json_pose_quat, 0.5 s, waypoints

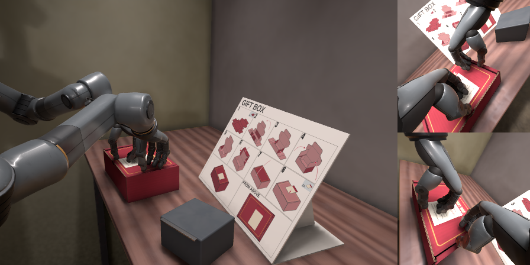R 585 -113 98, -8 14 -99, 79 61 2, 21, tips 17 28 123, 25 65 125, 6 66 124, -14 66 121. L 539 -23 97, -19 0 -98, -93 32 18, 21, tips 16 -28 123, 25 -65 125, 6 -65 124, -14 -66 121. Base. Camera 336 -851 429, 47 83 -29, 87 -49 2
{"right": {"position": [0.585, -0.113, 0.098], "rotation": [0.065, -0.438, -0.895, -0.045], "gripper": 0.021, "thumb": [0.017, 0.028, 0.123], "index": [0.025, 0.065, 0.125], "middle": [0.006, 0.066, 0.124], "ring": [-0.014, 0.066, 0.121]}, "left": {"position": [0.539, -0.023, 0.097], "rotation": [0.076, 0.582, -0.807, -0.056], "gripper": 0.021, "thumb": [0.016, -0.028, 0.123], "index": [0.025, -0.065, 0.125], "middle": [0.006, -0.065, 0.124], "ring": [-0.014, -0.066, 0.121]}, "base": [0.000, 0.000, 0.000]}

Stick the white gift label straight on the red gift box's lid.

{"right": {"position": [0.585, -0.113, 0.091], "rotation": [0.070, -0.440, -0.894, -0.042], "thumb": [0.017, 0.028, 0.124], "ring": [-0.014, 0.070, 0.122]}, "left": {"position": [0.559, -0.049, 0.091], "rotation": [0.082, 0.577, -0.810, -0.062], "gripper": 0.022, "thumb": [0.016, -0.029, 0.124], "index": [0.025, -0.066, 0.125], "middle": [0.006, -0.067, 0.125]}}
